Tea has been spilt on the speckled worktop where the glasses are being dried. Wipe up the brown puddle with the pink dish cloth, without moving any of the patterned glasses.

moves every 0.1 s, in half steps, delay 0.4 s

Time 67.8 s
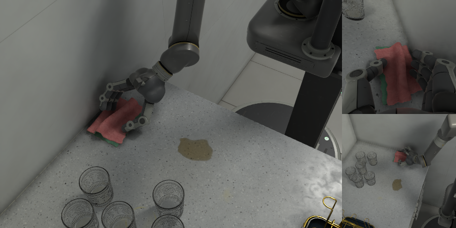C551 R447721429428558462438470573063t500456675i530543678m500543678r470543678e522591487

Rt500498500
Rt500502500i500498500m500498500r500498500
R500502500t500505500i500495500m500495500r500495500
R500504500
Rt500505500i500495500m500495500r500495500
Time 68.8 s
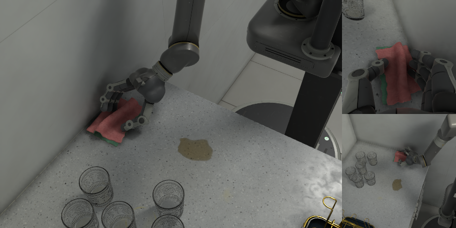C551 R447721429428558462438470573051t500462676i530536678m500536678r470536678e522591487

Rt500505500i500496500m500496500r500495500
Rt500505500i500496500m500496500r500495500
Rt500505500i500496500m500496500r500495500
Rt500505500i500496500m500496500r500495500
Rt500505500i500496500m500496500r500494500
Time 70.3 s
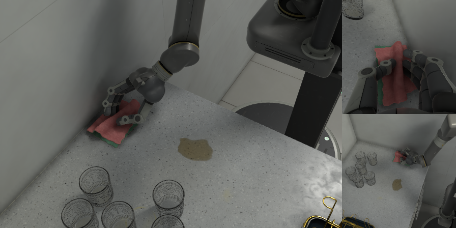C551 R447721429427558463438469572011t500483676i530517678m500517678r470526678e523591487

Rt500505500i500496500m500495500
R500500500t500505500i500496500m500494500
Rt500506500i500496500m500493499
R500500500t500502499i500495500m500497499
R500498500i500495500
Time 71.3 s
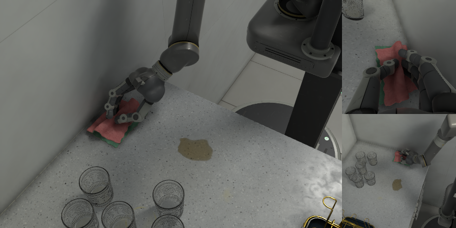C551 R447720429427558463438469572003t500488677i530505678m500515680r470526678e523590487

R511414496i500493497
R517404495498500498500
R525402494496500497500
R546418493494500497500m500478493r500499500
R568444490495500495500
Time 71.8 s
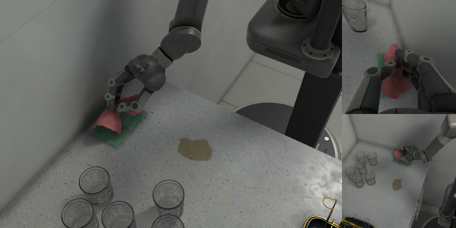C551 R450700428428558462438471573001t500494675i530495672m500518679r470513674e537579491

R581490484495500495500
R583536476495500495500i500499500m500477492r500499500
R574566469495498495500t500522487
R562578465494498497500
R555580462496500497500
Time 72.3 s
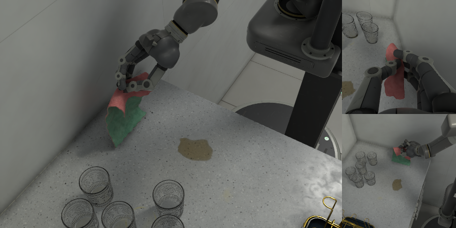C551 R467686425430558459437477575001t500495675i530495672m500519680r470512674e559568495

R549578461496500497500e438540444
R540570466
R533560473498500498500
R523546479
R519534483
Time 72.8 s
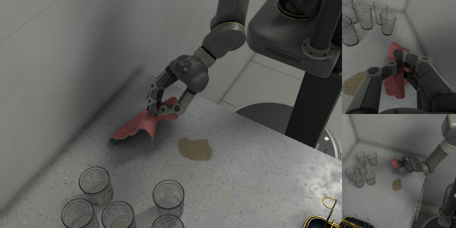C551 R483707415432559457436482575000t500495675i530494672m500519680r470512674e546575484

R512520490
hold
hold
hold
hold
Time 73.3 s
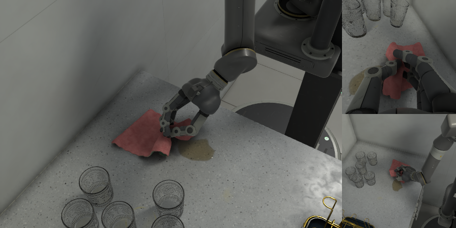C551 R488717410432559456437482575000t500495675i530494672m500519680r470512674e537584474

R505502497500498500500
R512508490498496498500
R523512481498492498500
R533512473500490500500
R544510462500488500500
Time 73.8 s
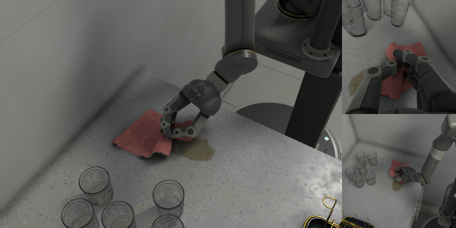C551 R488717410432559456436482575000t500495675i530494672m500519680r470512674e536584474

R554506452498484500500
R559506448498484500500
R561506449500484500500
R563504447500482498500
R563504445498482498500
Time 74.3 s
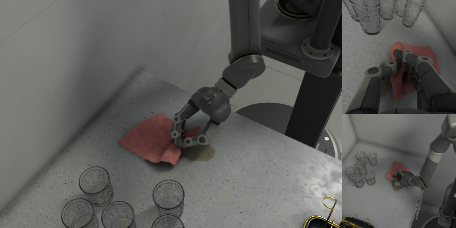C551 R500720399438559448428483567000t500495675i530494672m500519680r470514675e536586470

R561504447498484498500
R559504448498484498500
R556504454498484498500
R550504463498486498500
R543504482500490498500
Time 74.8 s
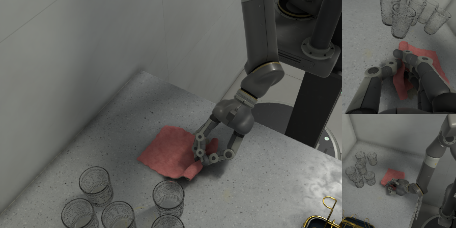C551 R514720386446559440419483556000t500495674i530494672m500519680r470516675e539588463

R531504507
R510504528498502498500
R482504540498508498500
R460506546500512498500
R447506553500514498500
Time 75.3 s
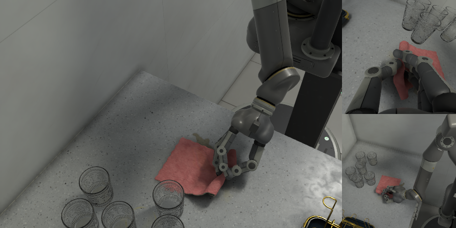C551 R527720379452559435414483547000t500495674i530494672m500519680r470515675e541588459

R439506555500516498500
R436506557500518500500
R436506557502518500500
R436506557502518500500
R435506557500520500500
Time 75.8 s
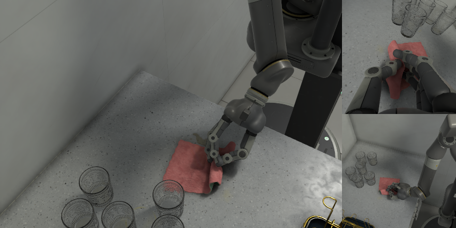C551 R515720393446559441420484558000t500496674i530494672m500519680r470507671e538587465

R435506557500520500500
R439506555500518500500m500475491
R445506554500516500500
R457506552502514500500
R474506551502512500500i500499500
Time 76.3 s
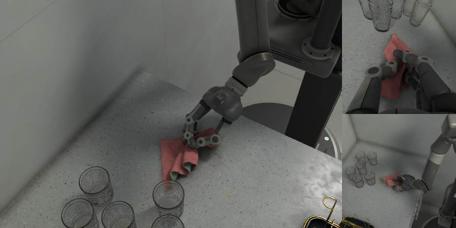C551 R500720406437559450429484569000t500496674i530494672m500519680r470505671e535586472

R496506540
R523506520500500498500
R541506498500494498500
R550506479500490498500r500501501
R556506464500486498500
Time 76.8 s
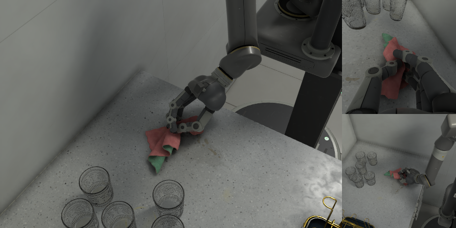C551 R492720418432559457437483576000t500496674i530493672m500520681r470506671e534585477

R560506453500484498500
R563504447498482498500
R563504445498482500500
R561504447498482500500
R561504447498482498500
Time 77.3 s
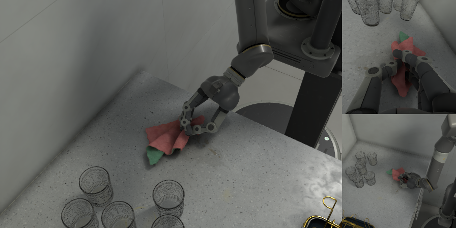C551 R507720410438560449428483567000t500496674i530493672m500520680r470517676e536584473

R561504447498482498500
R559504448498482498500
R554504450498482498500
R548504453498484498500
R530504460498490498500
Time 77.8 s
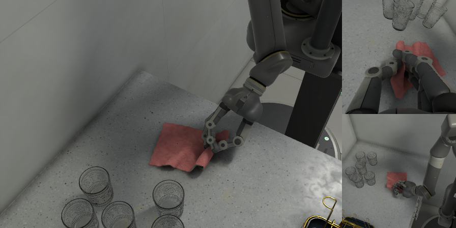C551 R523720395447560439418483554000t500496674i530493672m500520681r470516676e539586466

R505504466
R482504483498502498500
R464504509498506500500
R451504529498512500500
R445504544498516498500
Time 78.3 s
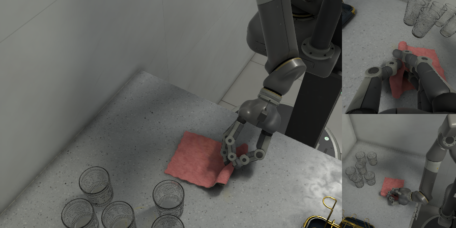C551 R531720384453560435413483547000t500496674i530493672m500520681r470513674e541588461

R439504551500516500500
R437506555500516500500
R437506555500518500500
R436506557500520500500t500521488
R436506557500520500500
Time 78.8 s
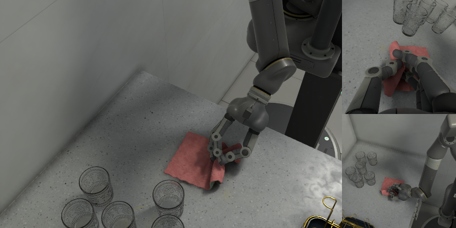C551 R517720394446559440419484557000t500496674i530493672m500520681r470506672e538587466

R435506557502518500500
R437506555502516500500
R439504551500516500500
R447500544500514500500t500521488
R450496535502512500500
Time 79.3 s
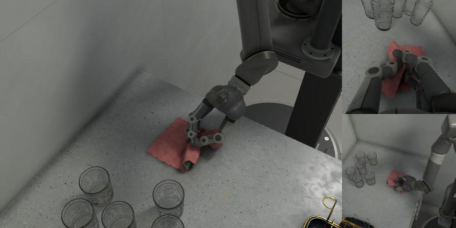C551 R503720407438560449429484568000t500497674i530493672m500520681r470504671e534586473

R451488527502508502500
R453480519502504502500
R449466514504502503500
R444450509503502505500
R436438508503500505500
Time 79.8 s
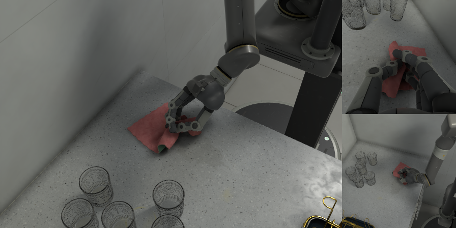C551 R487718418432560457437483576000t500497674i530493672m500520681r470510674e533584479

R430432507504498503500
R428430509504500503500
R430432507505500505500
R436438506
R442446507504500503500
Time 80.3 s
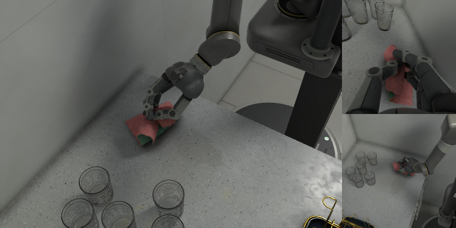C551 R470703420430559459438478575000t500497674i530493672m500521681r470510674e542576488

R452456507504500503500
R465468505502498502500
R477480503
R490492502500500502500
R498498500
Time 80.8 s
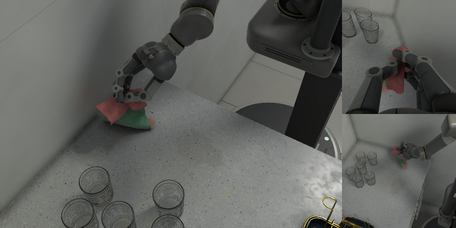C551 R454688422429559461438474574000t500497674i530493672m500521681r470510674e549572492

hold
hold
hold
hold
hold
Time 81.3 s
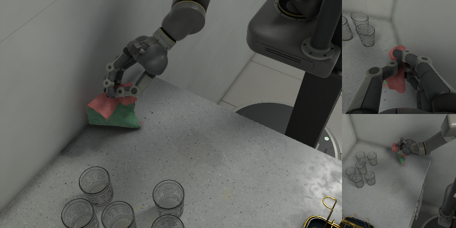C551 R452686422429558461438473574000t500497674i530493672m500521681r470510674e549572493

hold
hold
hold
hold
hold
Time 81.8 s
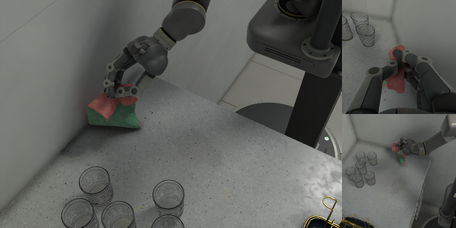C551 R452686422429558461438473574000t500497674i530493672m500521681r470510674e549572493

hold
hold
hold
R497516504
R495534507502500500500
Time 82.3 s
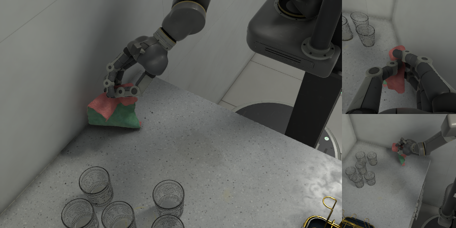C551 R452686422429558461438473574000t500497674i530493672m500521681r470510674e549572493

R490552513
R490564515502500502500
R489576517502500502500
R487580516502500502500
R487574516
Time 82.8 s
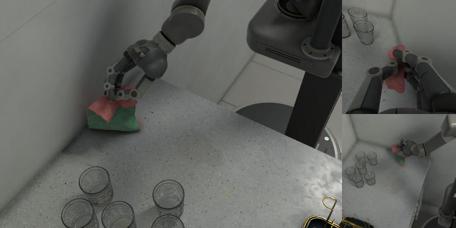C551 R450695424428558462438472574000t500497674i530493672m500521681r470510674e543575492

R490562515502500502500
R494546511
R497534508
R499518504
R500504502
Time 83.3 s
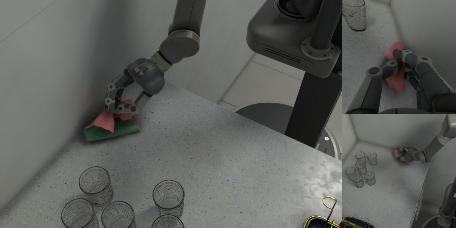C551 R447715428427557463439470573000t500497674i530493672m500521681r470510674e526587491

hold
hold
R500498500t500520488
R500496500t500504495i500513504m500487494r500509502
Rt500476502i500537507m500511498r500524504
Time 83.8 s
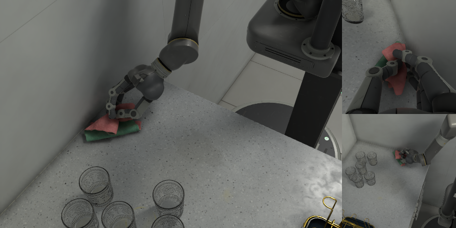C551 R447718429427557463439470573000t500497674i530493672m500521681r470510674e522590491

R500496500t500460503i500551505m500520498r500531504
R502488502t500452502i500538502m500531498r500525502
R506476503t500467500i500521500m500522499r500520500
R511464506i500512499
R515454506
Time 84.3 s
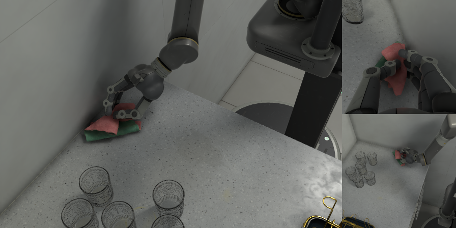C551 R447717429427557463439470573025t500480676i530525679m500528679r470531678e523589491

R519442509498502498500
R526436514498504498500
R534432517496504497500
R540432518495504495500
R541434523495506495500
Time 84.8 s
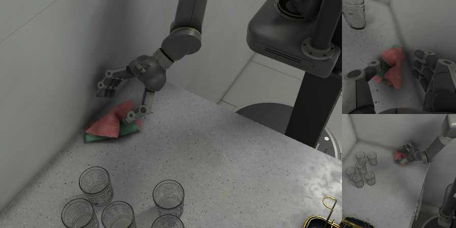C551 R450707431427558463439470574079t500448676i530549678m500550678r470550678e533581494

R545438523493506495500
R549444524491506493500
R549448526493508493500
R541454523493508495500
R536462516493506495500
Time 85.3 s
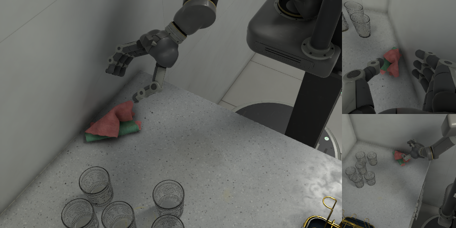C551 R462687437428559463442478578079t500447676i530550678m500550678r470550678e556568499

R526472514495504495500
R519480511
R509490505
hold
hold
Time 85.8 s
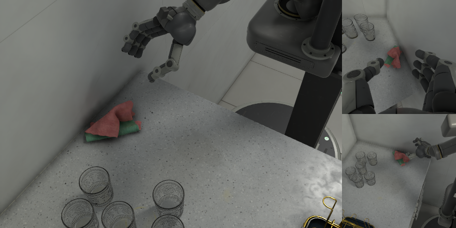C551 R472676442428560464446485583079t500447676i530550678m500550678r470550678e580563501

hold
hold
hold
hold
hold
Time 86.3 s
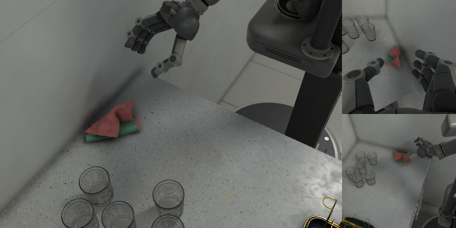C551 R473675442429560464446485583079t500447676i530550678m500550678r470550678e583563501

hold
hold
hold
hold
hold
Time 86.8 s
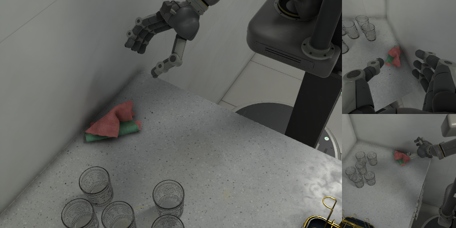C551 R473675442429560464446485583079t500447676i530550678m500550678r470550678e583563501

hold
hold
hold
hold
hold
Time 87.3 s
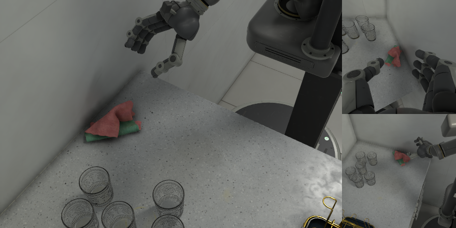C551 R473675442429560464446485583079t500447676i530550678m500550678r470550678e583563501

hold
hold
hold
hold
hold
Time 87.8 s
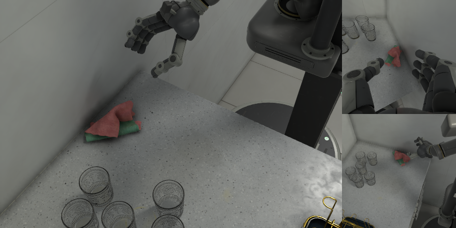C551 R473675442429560464446485583079t500447676i530550678m500550678r470550678e583563501

done
